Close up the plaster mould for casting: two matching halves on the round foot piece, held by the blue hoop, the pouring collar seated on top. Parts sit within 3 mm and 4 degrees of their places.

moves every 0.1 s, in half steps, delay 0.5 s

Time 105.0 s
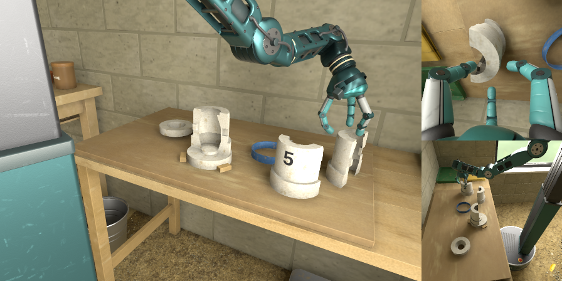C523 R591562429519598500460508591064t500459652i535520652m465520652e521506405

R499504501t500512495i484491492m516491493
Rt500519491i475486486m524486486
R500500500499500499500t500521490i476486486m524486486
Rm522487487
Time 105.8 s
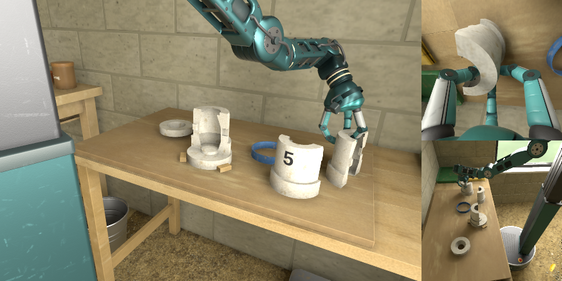C523 R591570429519598500460508591031t500474651i520511650m480511650e521505405

R487436504496484498500i483489490m518488489
R474432505492474500500t500521490i484489490m518488489
R466444508490468501500i485489490m517487489
R464460509492464500500t500521491i485489491m517487490
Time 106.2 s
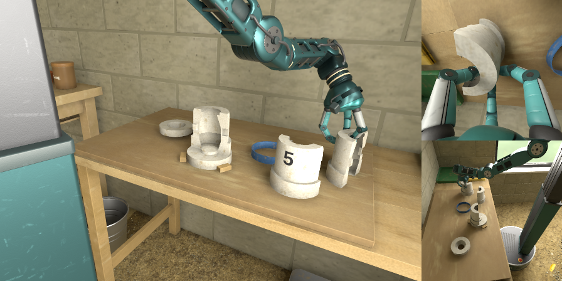C523 R591570429519598500460508591029t500474651i518511650m481511650e521505405

R464470506492462500500i485488491m516487490
R464472506492462500500i486488491m516487490
R463472508490464501500i486488491m516486490
R462470506490464501500t500520491i487488491m515486490
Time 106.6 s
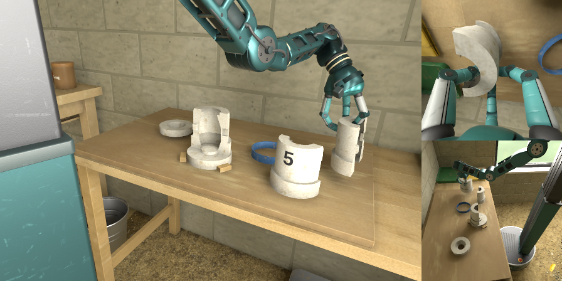C523 R588559429519598499450511586028t500473651i517510650m482510650e517510404

R459468506492462500500i487488492m514486491
R457470505492462500500i488488492m514486491
R455470504492464500500t500521491i488488492m514486491
R452468504493464501500i489487492m513485491
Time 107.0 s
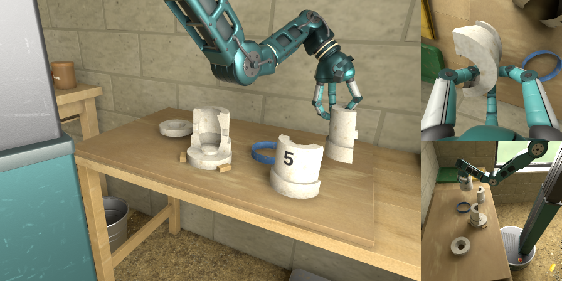C523 R581552431520598499429515568028t500473651i517510650m482510650e510517401

R449466502493464501500i489487492m513485491
R445464503493462501500t500520491i489487492m513485491
R439462500493462501500i490487492m512485491
R429460498494464503500i490487493m512485492
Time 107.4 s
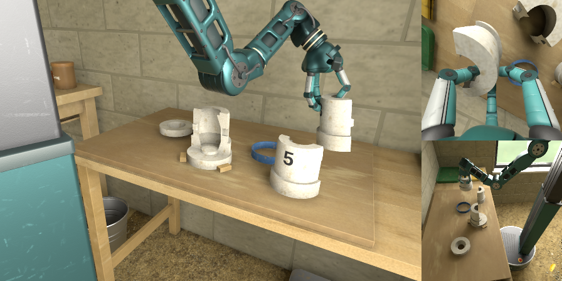C523 R572546432520598498413518545028t500473651i517510650m482510650e503522399

R415462492496466501500t500521490i490487493m512485491
R403470488496468501500t500522490i490487493m512485492
R396486480497474500500i491487493m512485492
R395500476497482500500t500521490i491487493m511484491
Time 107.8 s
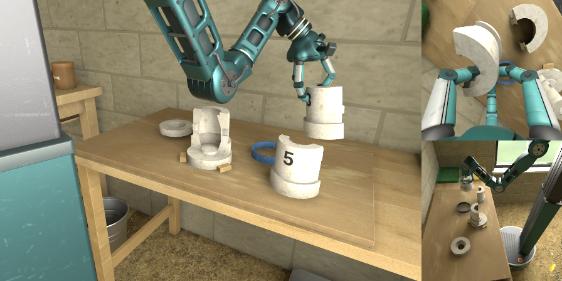C523 R562540432519598498404519519028t500473651i517510650m482510650e498526397

R395516470497492500500i491487493m511484491
R398530468497498500500i492487493m511484491
R402540469i492487493m511484492
R405544472500498500500i492487493m511484492
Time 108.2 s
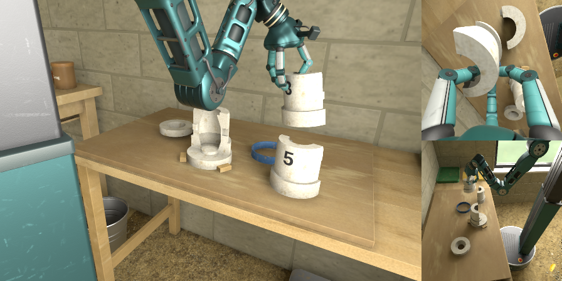C523 R547533431519598500402519496028t500473651i517510650m482510650e490529395

R406548482501490504500t500522490i492487494m511484492
R411550493503480509500i492487493m511483491
R425546505504474513500i492486494m511483492
R439542514507468513500t500521490i493486494m510483492
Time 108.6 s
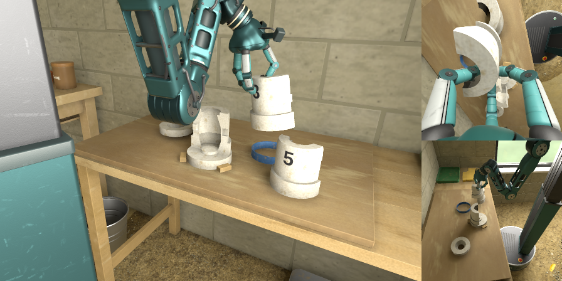C523 R522536424519598500403519484028t500473651i517510650m482510650e477535385

R451534521508466512500i493486494m510483492
R458530523508466512500t500522490i493486494m510483492
R465526525508466512500t500522489i493486494m509483492
R471524525510466510500i494486494m509483492
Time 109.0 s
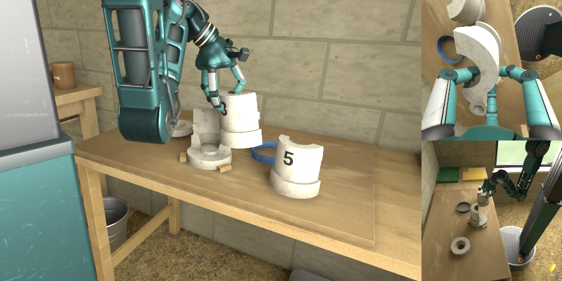C523 R502546420517599503404517476028t500473651i517510650m482510650e468539368

R477520525511468509500t500521490i494486494m509483492
R481516521511472509500i494486494m509482492
R490508512507484504500t500522489i494486494m510482491
R496500504i494486494m509482491
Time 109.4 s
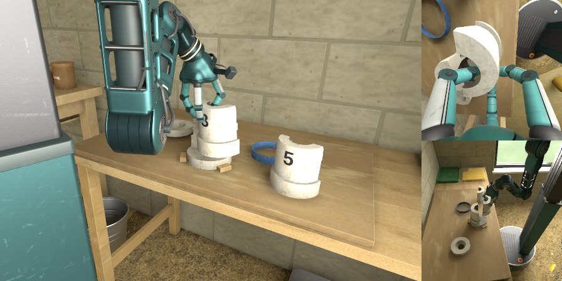C523 R491554424506599510412510454028t500473651i517510650m482510650e467539358

Ri494485494m509482492
Ri494485494m510482492
R501498501t500523488i493485493m510481491
R505504511496504498500i494485493m510481491
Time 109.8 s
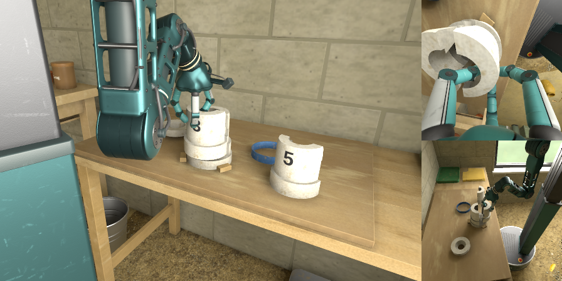C523 R485559429496599517424508435028t500473651i517510650m482510650e465538352

R509510521490506496500t500522489i494484494m510482491
R509512524489506497500t500523489i493484494m511481491
R508508523490506498500i493484494m511481491
R508502517t500523488i493484493m511481490
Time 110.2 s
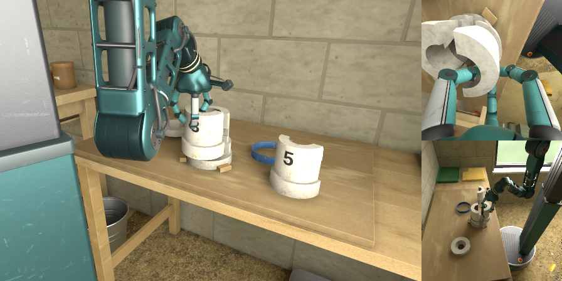C523 R484559430495598517426508434028t500473651i517510650m482510650e465538352

R507498513i494483493m511481491
R505498509500500497500i494483493m511481491
R505498509i494483493m511481491
R505498509i494483493m511481491
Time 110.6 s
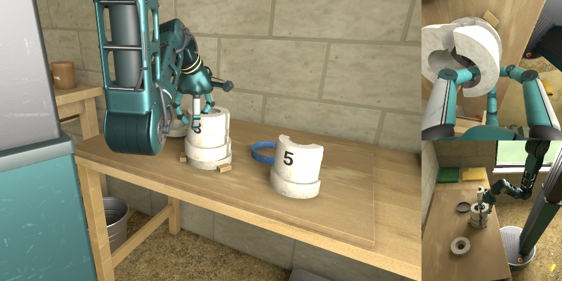C523 R486562434496599511423504436028t500474651i517510650m482510650e466539358

R503498506i494483494m511481491
R501498501i494483494m511481491
Ri494483494m511481491
Ri494483494m511481491
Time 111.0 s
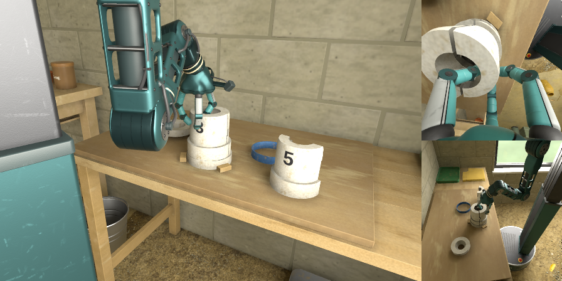C523 R487563436497600509423504437028t500474651i517510650m482510650e467539363

Ri494483494m511481491
R501500501500500500500t500518492i493491496m511490494
Rt500506498i498496499m503495499
R500496500t500499500i501500500m499500500
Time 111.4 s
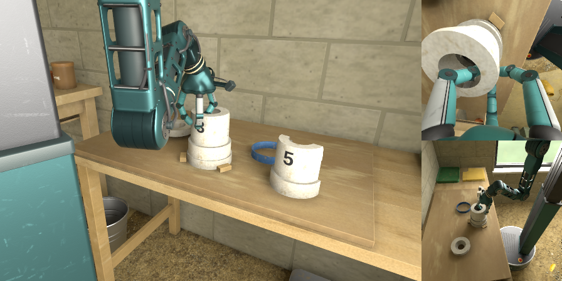C523 R488563437497600509423504437028t500473651i517510650m482510650e467539364

Rt500499500i501501500
Rt500499500i502501500m498501500
Rt500499500i502501500m498501500
Rt500495500i507504500m493504500
R500500500t500488500i514508501m487508501
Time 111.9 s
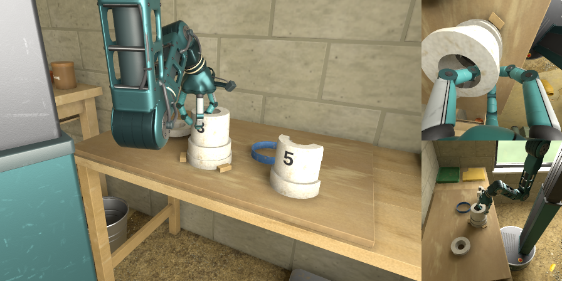C523 R488563437497600509423503437029t500473651i517510650m482511650e467539365

Rt500491501i514508502m489507502
Rt500496501i509505502
hold
R500490500t500496500i505503500m494503500
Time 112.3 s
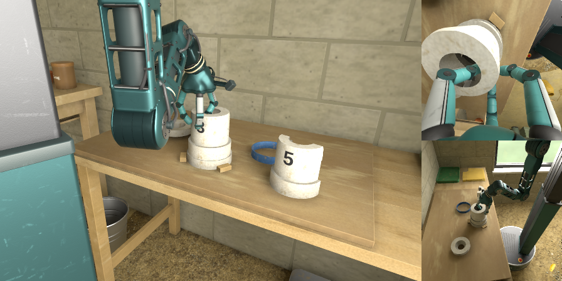C523 R488563438497600509423504437034t500470652i520511650m479512650e467539365

R500466500t500489500i509505500m490506500
R504440502501500499500t500484500i513508500m486508500
R513422502504502496500t500483500i516509500m484509500
R530428505510504493500t500482500i516509500m484509500
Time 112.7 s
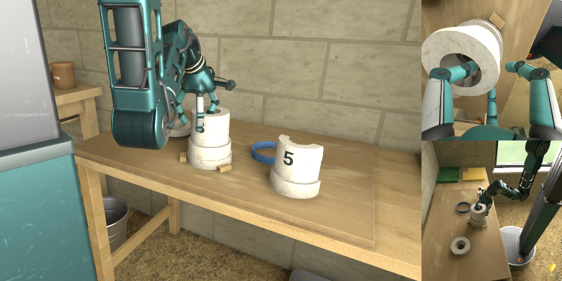C523 R488563438497600509423504437060t500460652i533519652m468519652e467539365

R556456510519508485500t500483500i516509500m484509500
R580482515523512481500t500482500i516509500m484509500
R597494518523514481500t500487500i513507500m487507500
R606498521517516483500
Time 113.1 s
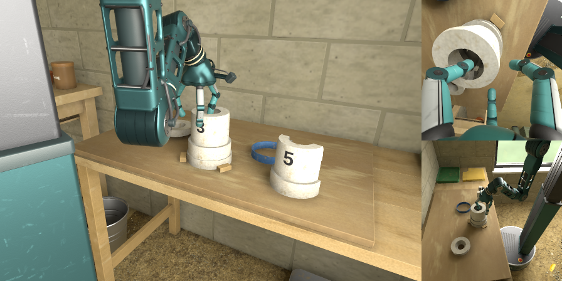C523 R488556438498599510423505437080t500451653i541524652m459524652e468539369

R608500524510516488500
R607514525504516493500
R600540524500514497500
R589566521499512499500
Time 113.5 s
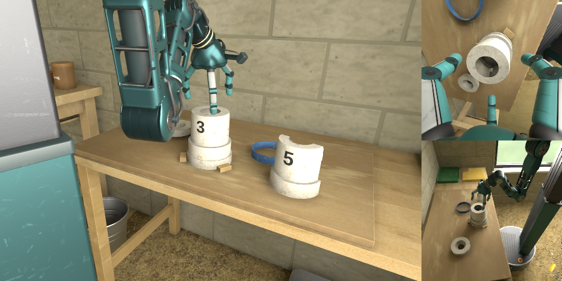C523 R500545440508597522420519443125t500428653i561535653m439535653e469538372

R576582516497510500500
R565590516494510503500
R555594517491508505500
R545588518486506511500
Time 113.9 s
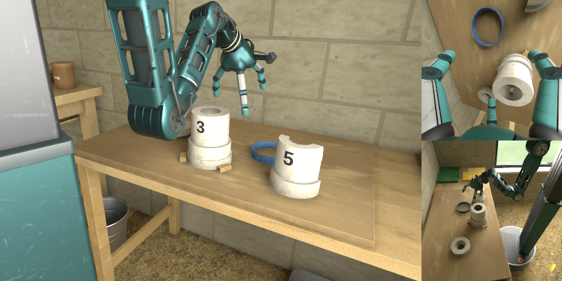C523 R522546446518594528416530454142t500421653i569540653m431540653e473538375

R533578518478504518500
R522566518474502522500
R515554516475500523500
R510536510481500518500
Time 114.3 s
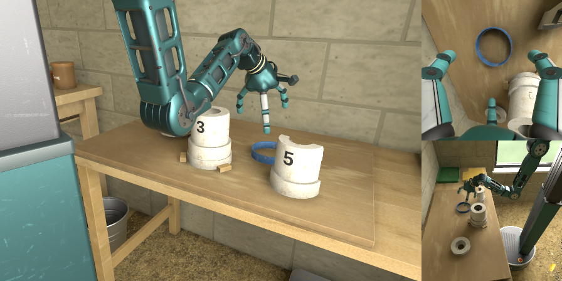C523 R539562450519595524413527460142t500421653i569540653m431540653e478537379

R504516504491500508500
hold
hold
hold
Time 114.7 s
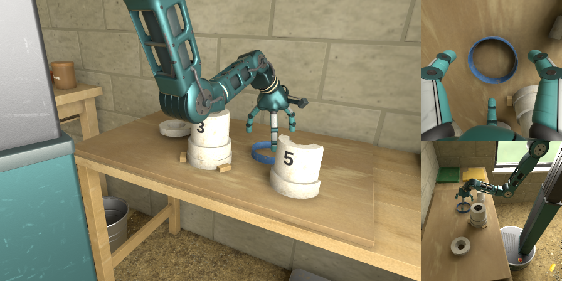C523 R546577453510599511409514460142t500421653i569540653m431540653e487533389

hold
R500512500
R500524500t500503500i498499500m502499500
R500528500t500505500i493496500m507496500
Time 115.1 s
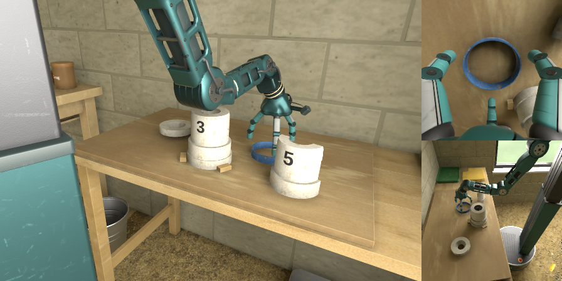C523 R548584455500600500409500459142t500421653i569540653m431540653e491529395

R500524500i492495500m505497500
R500516500t500503500i497498500m504498500
Ri497499500m503498500
Rt500502500
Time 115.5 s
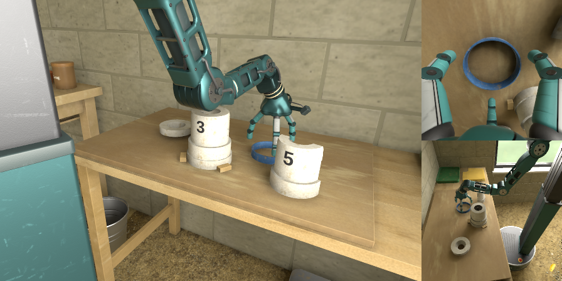C523 R548584455500600500409500459142t500421653i569540653m431540653e491529395

Rt500502500
Rt500501500i500500499
R500496500t500504501i493496501m507496501
R499478499t500510501i485491501m516491501
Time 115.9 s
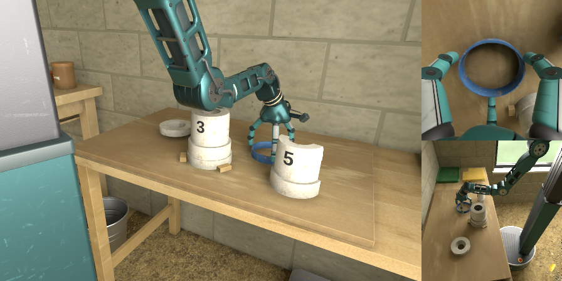C523 R547589455500600500409500459128t500426653i562536653m437536653e491529395

R499454499501498499500t500514501i480489501m520489501
R493430498503498497500t500511501i484491501m516491501
R483414497504496496500t500508501i488493502m512493502
R472406496509494492500t500505500i492495501m509495501
R462404495513492490500t500503500i495497501m506497501
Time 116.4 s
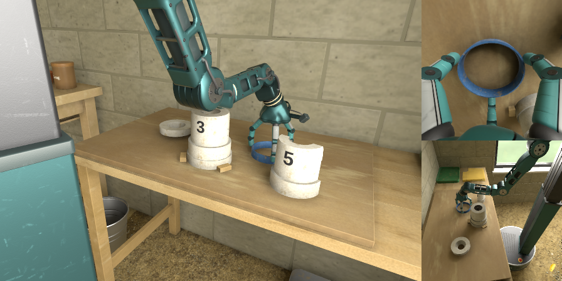C523 R547589455500600500409500459124t500429653i560535652m440535653e491529395

R456404492513492490500t500501501i497498501m504498501
R452406490513492490500t500500501i498499500m502499500
R448408492510490490500i499499500m501499500
R442412491509488492500t500502500i497498501m503498501
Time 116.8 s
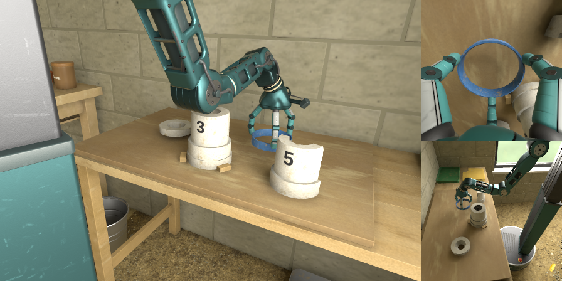C523 R546576454502600503409503458121t500430653i559534653m441534653e490530393

R431424491507486493500t500504500i495497501m505497501
R420440488503484497500t500506500i492495501m508495501
R408468488494482503500t500508501i490494501m510494501
R404498489486480508500i490494501m510494501
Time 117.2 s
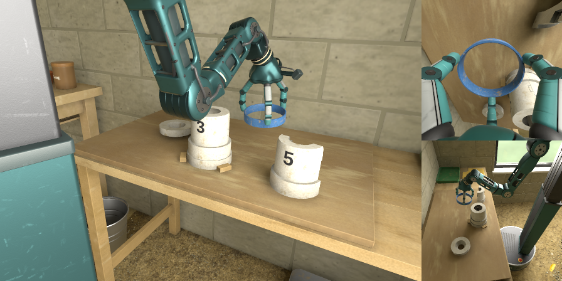C523 R537555453510599513413515454123t500428653i560535653m440534653e484533389

R407522489478480512500t500506501i491494501m509494501
R417534491476482515500i492495500m508495500
R435534493477486514500t500505500i494496500m507496500
R455528496483492511500t500504500i495496501m506496501
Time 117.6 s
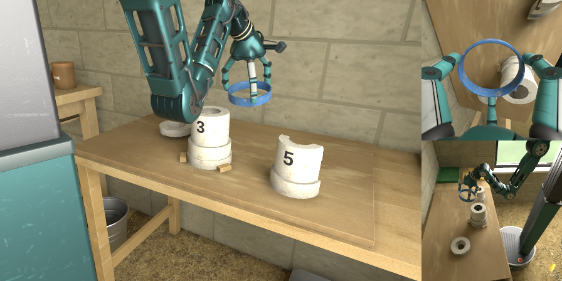C523 R523539450513597520419522446122t500429653i560534653m440534653e480534388

R477516499491496505500t500503500i496497501m504497501
Rt500502500i497498501m503498501
Rt500501500i498498500m502498500
Ri498498500m502498500
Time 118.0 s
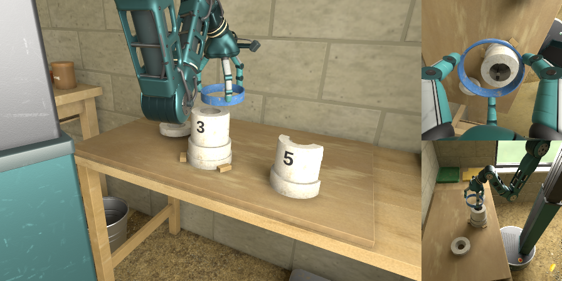C523 R504542447505600508426509434121t500429653i559534653m441534653e475535388

R500500500t500501500i499499500m501499500
R499510499
R499520499
R499522499
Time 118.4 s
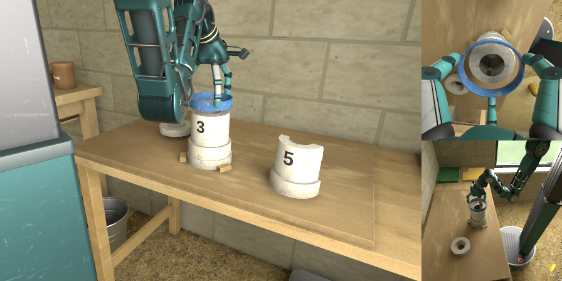C523 R497546446501600500428500430122t500429653i560535653m440534653e473535389

R499520499i499499500
R500516500t500501500m501499500
R500516500
R500518500
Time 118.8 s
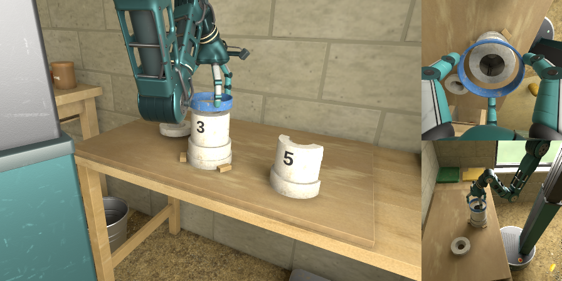C523 R497546446500600500428500430123t500429652i560535652m440535652e473535388

R500522500
R500530500
R500538500
R499544499
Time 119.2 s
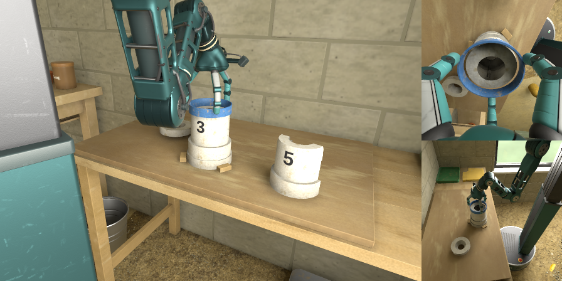C523 R497551446500600500428500430124t500429652i560535652m440535652e472536385

R500544500
R500544500
R500542500
R499532499
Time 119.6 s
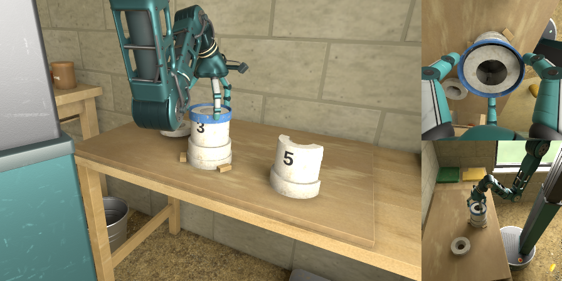C523 R497555446500600500428500430124t500428652i560535652m440535652e472537382

R500520500
R500516500
R501514499
hold
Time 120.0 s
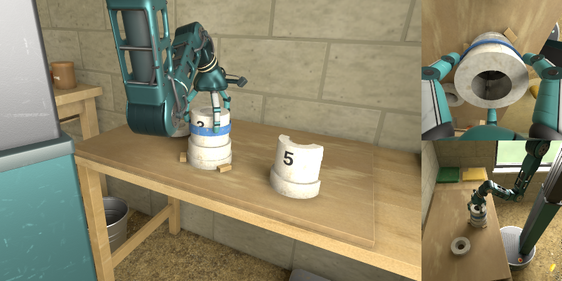C523 R497565446500600500428500430124t500428652i560535652m440535652e470538377

R500502500
hold
R500502500501500501500
hold
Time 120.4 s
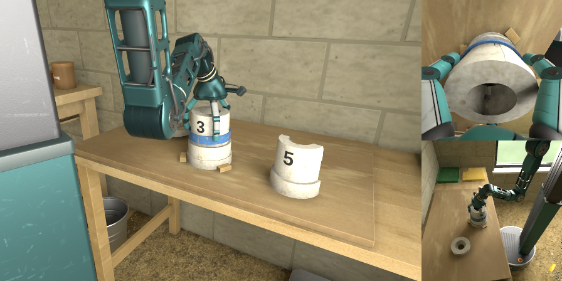C523 R497571446500600500428500430124t500428652i560535652m440535652e470538374

hold
R500500500t500501500i499499500m501499500
R500498500t500501500i499500500m501500500
Rt500499500i501500500m499500500
Rt500498500i501501500m499501500
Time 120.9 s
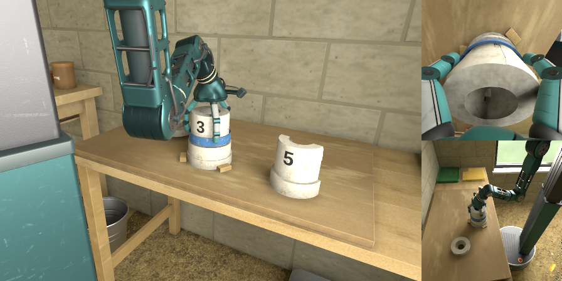C523 R497572446500600500428500430124t500428652i561535652m440535652e470538374

Rt500497500i502501500m498501500
Rt500497500i503502500m497502500
Rt500494500i506504500m494503500
Rt500494500i507504500m493504500
Rt500494500i504503500m495503500
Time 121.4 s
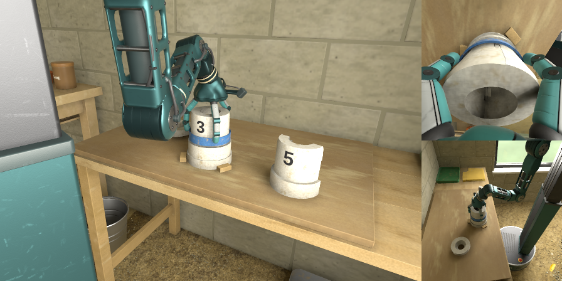C523 R497572446500600501428500430125t500428652i561535652m439535652e470538374

hold
R500496500t500499500m501500500
R500478500t500499500i500500501m500500501
R500454500t500501500
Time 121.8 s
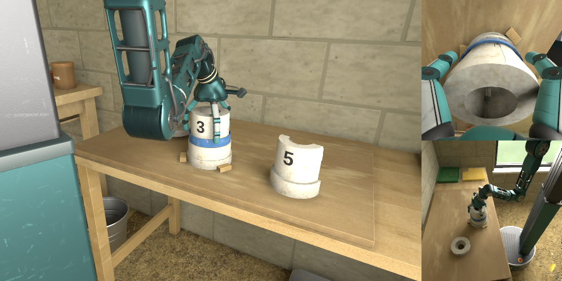C523 R497571446500600501428500430136t500422652i566538652m435538652e470538374

R500430500t500502500m499500500
R499416501t500503501
R494412508504498499500
R488416519510494496500
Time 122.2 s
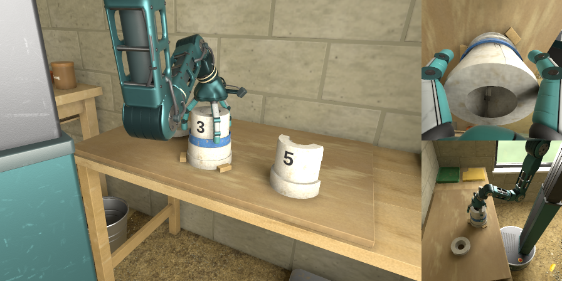C523 R497571446500600501428500430144t500417652i569540652m432540652e470538374

R479434533519490493500
R471456545526486492500
R463472557530482491500
R460480565531478489500
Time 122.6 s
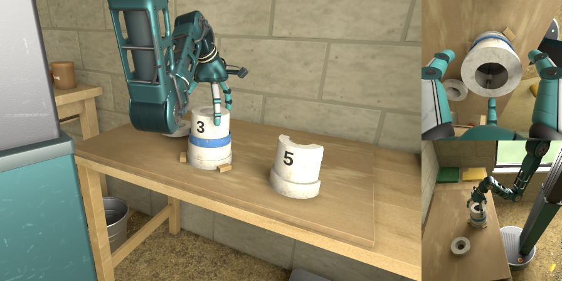C523 R497555446500600502428501430143t500419652i569540653m431540652e471537380

R456488578527476491500
R450496589520474492500
R448514593511474495500
R450532589504474496500
